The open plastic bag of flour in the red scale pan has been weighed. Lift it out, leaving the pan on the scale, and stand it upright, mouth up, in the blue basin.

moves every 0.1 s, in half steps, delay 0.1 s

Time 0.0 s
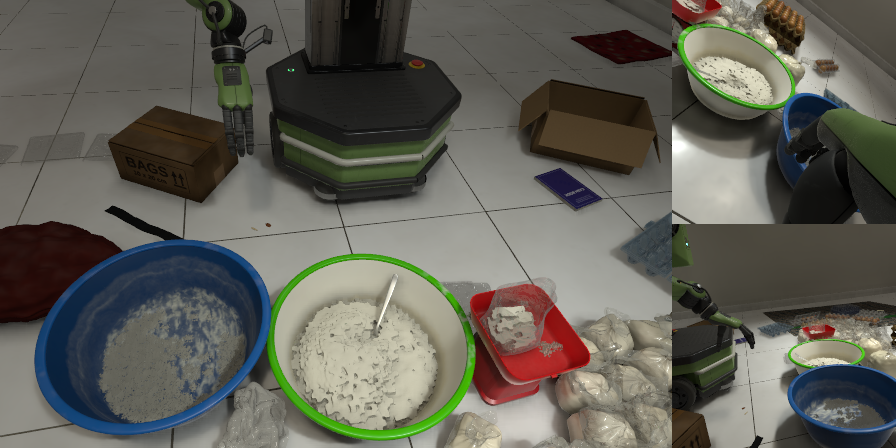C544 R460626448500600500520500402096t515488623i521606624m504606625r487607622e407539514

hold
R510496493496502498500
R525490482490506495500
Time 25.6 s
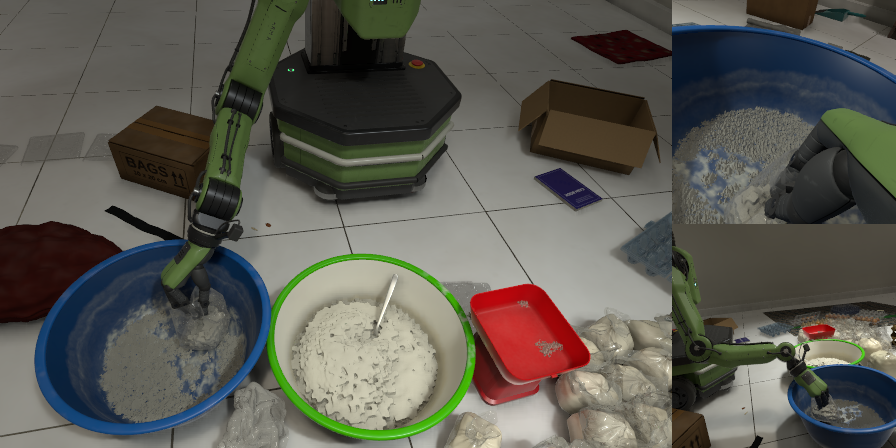C544 R443679373520593470413503450000t517537625i519552626m504545624r488547622e453624475

hold
hold
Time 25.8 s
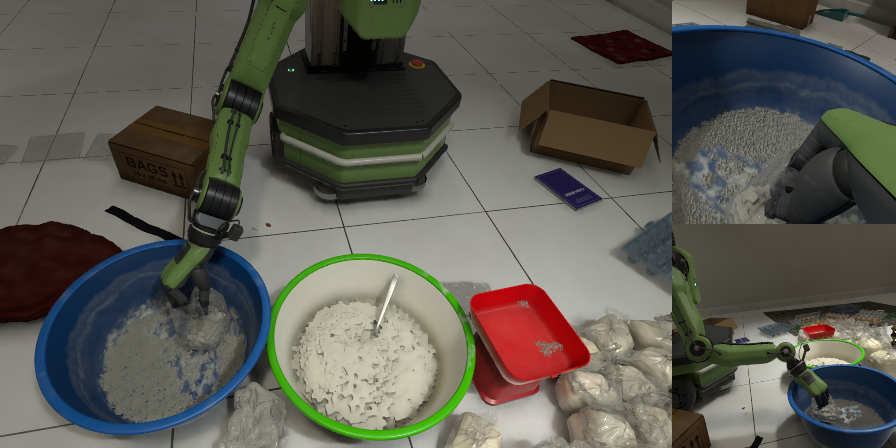C544 R443679373520593470413503450000t517537625i519551626m504545624r488547622e453624475

hold
hold
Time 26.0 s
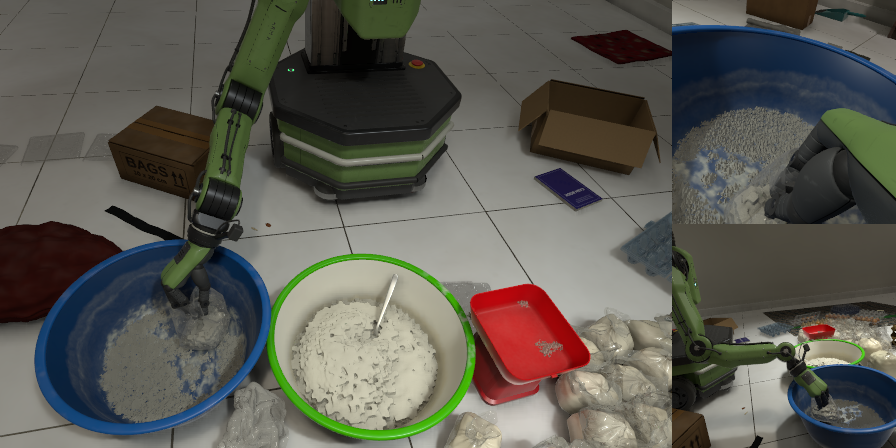C544 R443679373520593470413503450000t517537625i519551626m504545624r488547622e453624475

hold
hold
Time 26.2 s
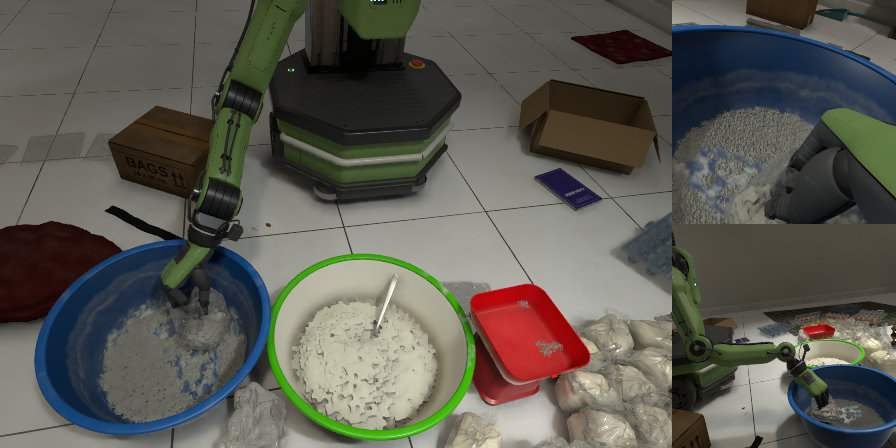C544 R443679373520593470413503450000t517536625i519551626m504545623r488547622e453624475

hold
hold
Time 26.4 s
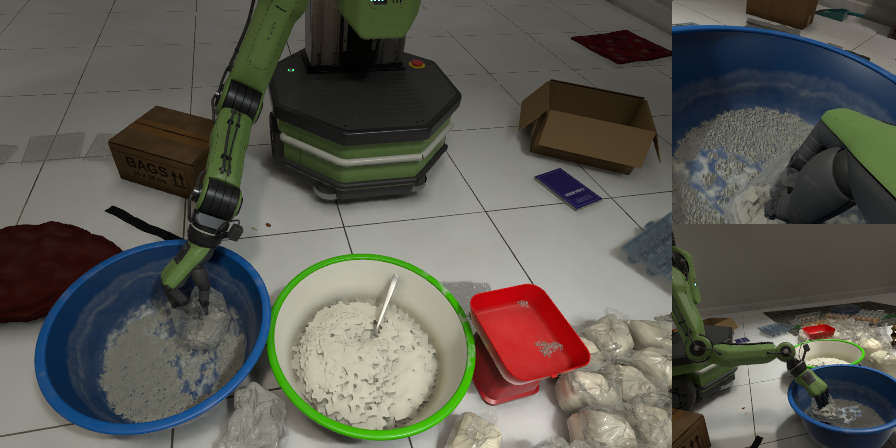C544 R443679373520593470413503450000t517536626i519551626m504545623r488547622e453624475

hold
hold
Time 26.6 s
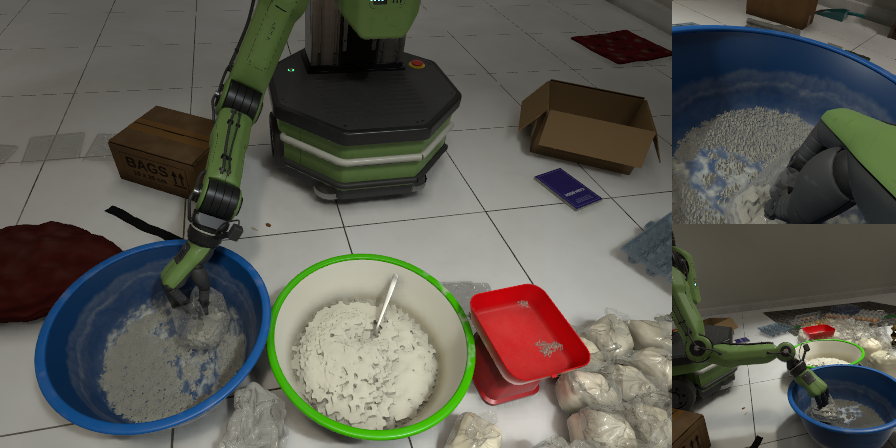C544 R443679373520593470413503450000t517536626i519551626m504545623r488547622e453624475

hold
hold
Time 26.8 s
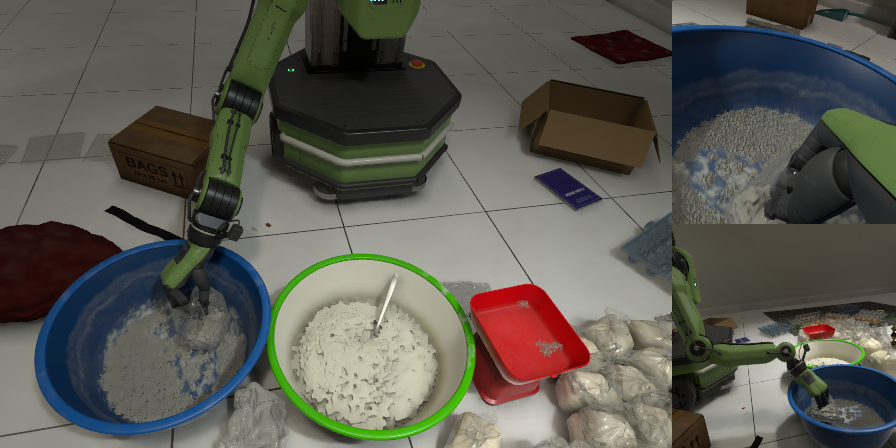C544 R443679373520593470413503450000t517536626i519551626m504545623r488547622e453624475

hold
hold
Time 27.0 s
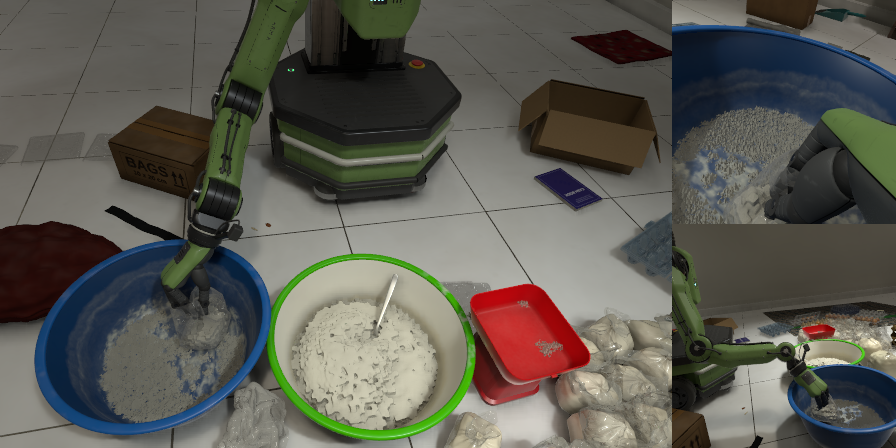C544 R443679373520593470413503450000t517536626i519551626m504545623r488547622e453624475

hold
hold
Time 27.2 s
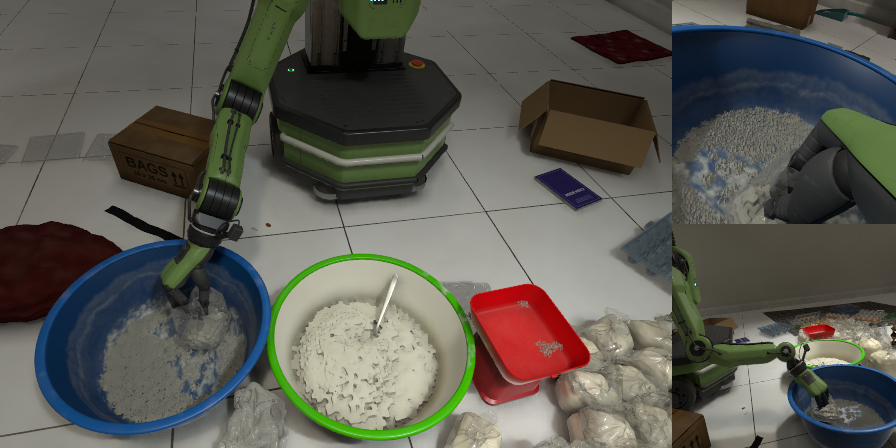C544 R443679373520593470413503450000t517536626i519551626m504545623r488547622e453624475

hold
hold
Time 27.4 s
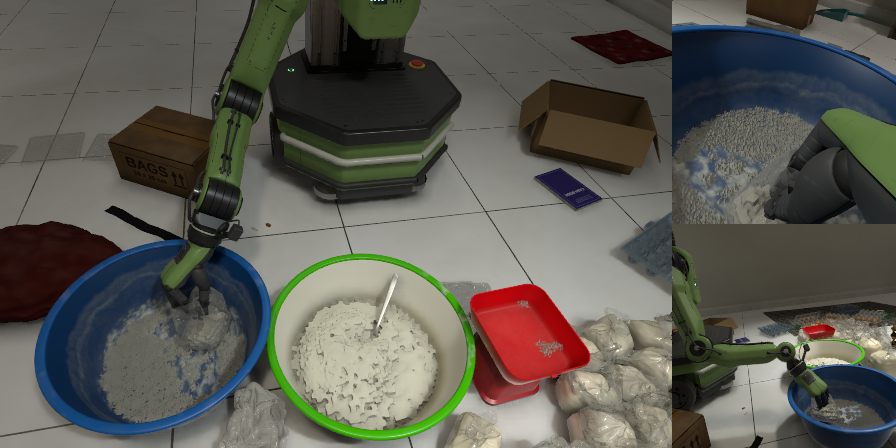C544 R443679373520593470413503450000t517536626i519551626m504545623r488547622e453624475

hold
hold
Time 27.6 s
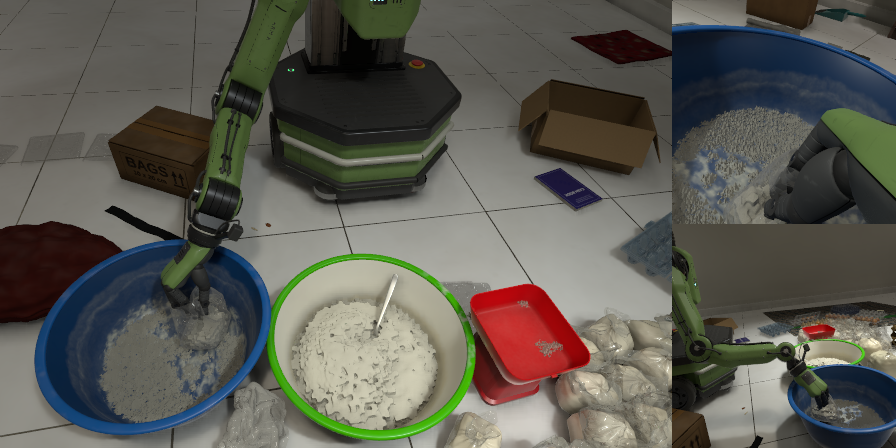C544 R443679373520593470413503450000t517536626i519551626m504545623r488547622e453624475

hold
hold
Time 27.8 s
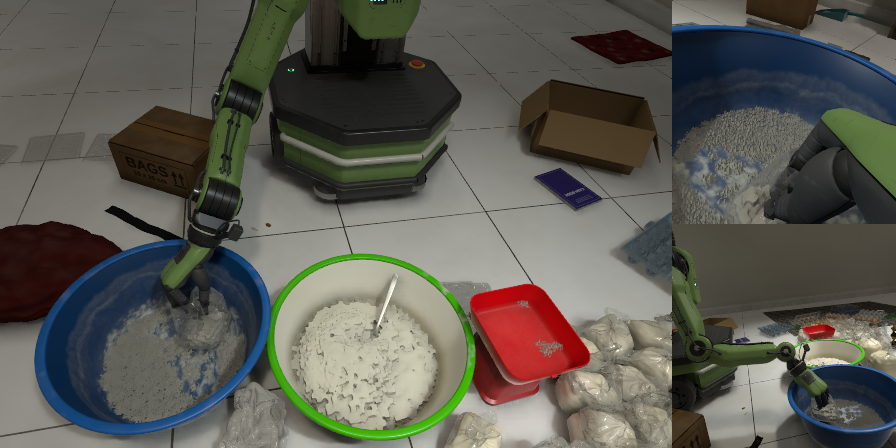C544 R443679373520593470413503450000t518536626i519551626m504545623r488547622e453624475

hold
hold
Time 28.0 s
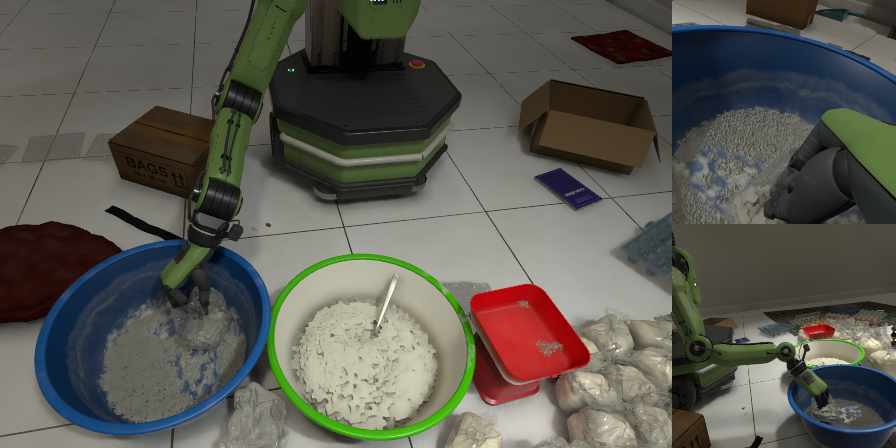C544 R443679373520593470413503450000t518536626i519551626m504545623r488547622e453624475

hold
hold
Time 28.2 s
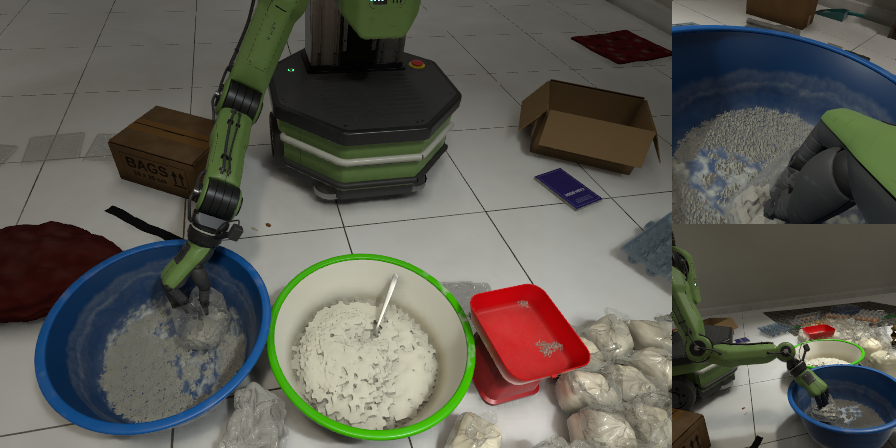C544 R443679373520593470413503450000t518536626i519551625m504545623r488547622e453624475

hold
hold
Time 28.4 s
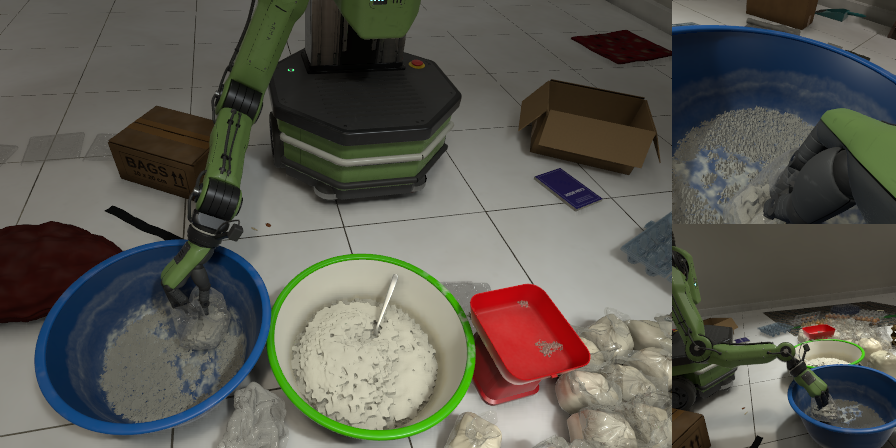C544 R443679373520593470413503450000t518536626i519551625m504544623r488547622e453624475

hold
hold
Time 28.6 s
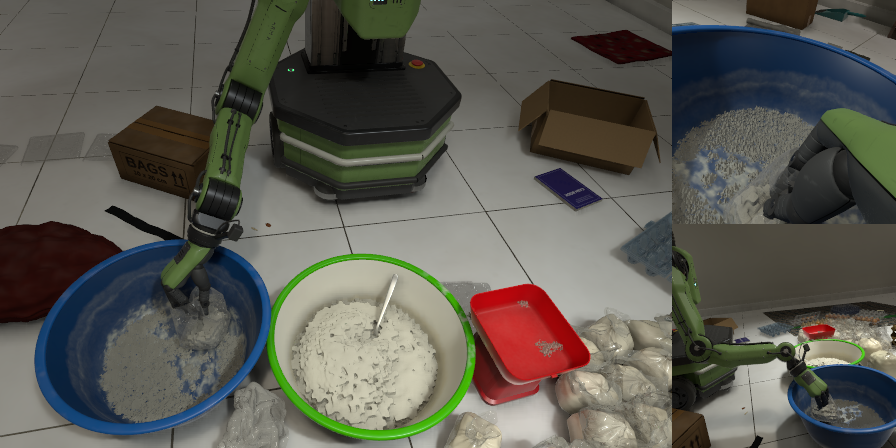C544 R443679373520593470413503450000t518536626i519551625m504544623r488547622e453624475

hold
hold
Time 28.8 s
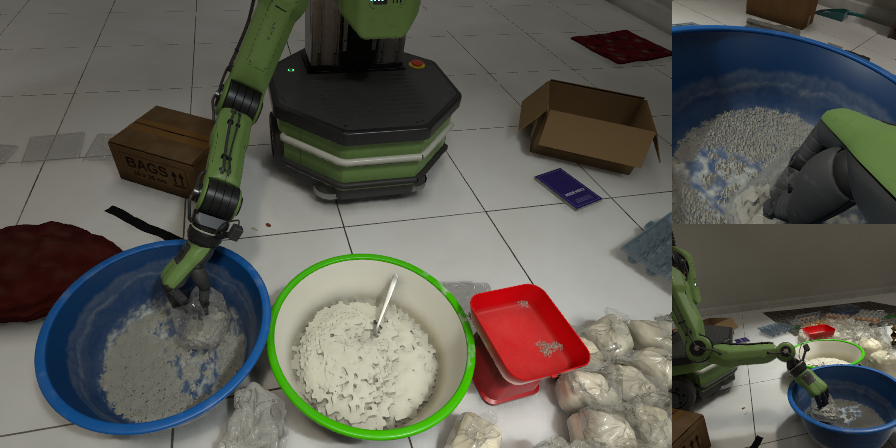C544 R443679373520593470413503450000t518536626i519551625m504544623r488547622e453624475

hold
hold
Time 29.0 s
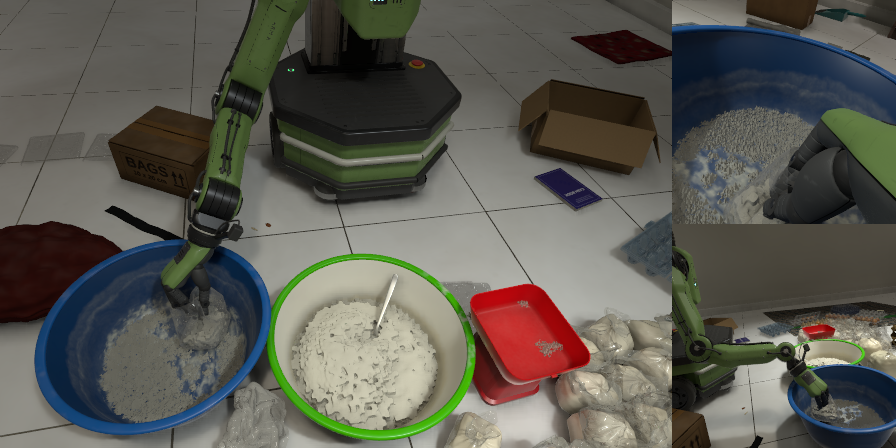C544 R443679373520593470413503450000t518536626i519551625m504544623r488547622e453624475

hold
hold
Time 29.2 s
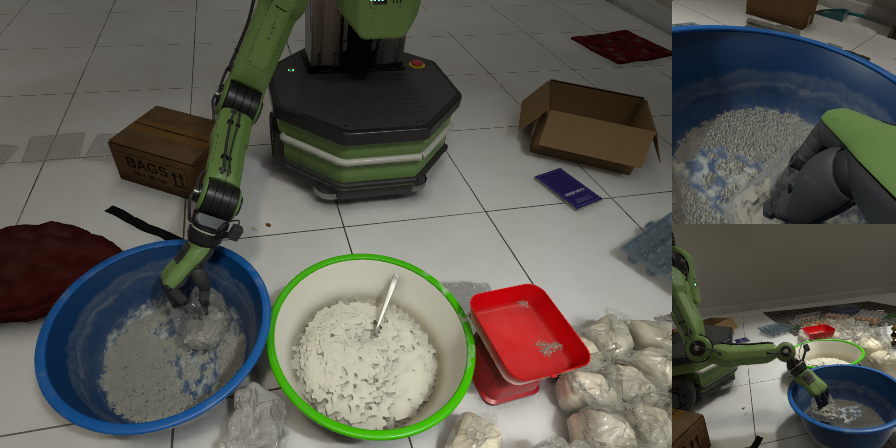C544 R443679373520593470413503450000t519536626i519551625m504544623r488547622e453624475

hold
hold
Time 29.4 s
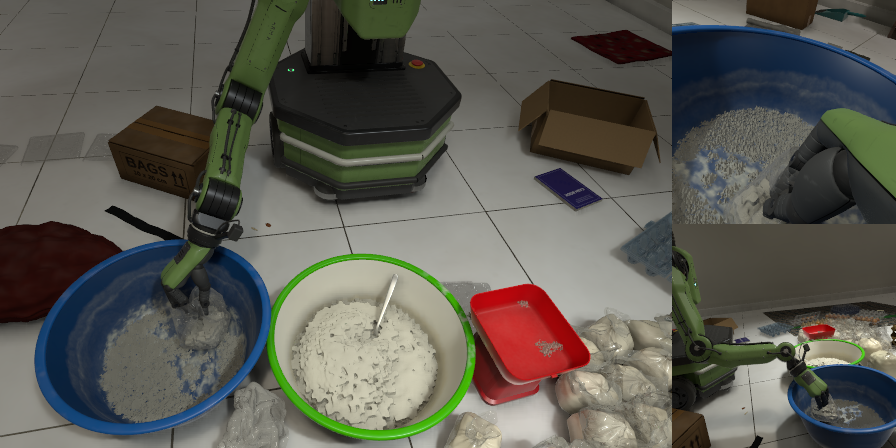C544 R443679373520593470413503450000t519536626i519551625m504544623r488547622e453624475

hold
hold
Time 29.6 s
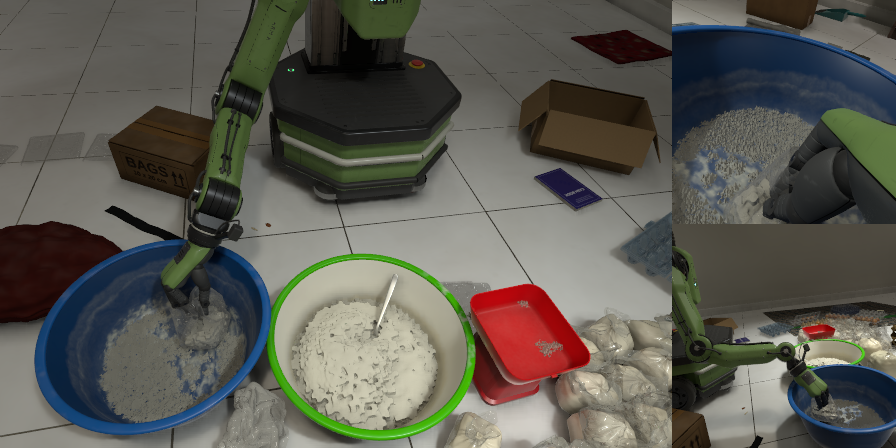C544 R443679373520593470413503450000t519536626i519551625m504544623r488547622e453624475

hold
hold
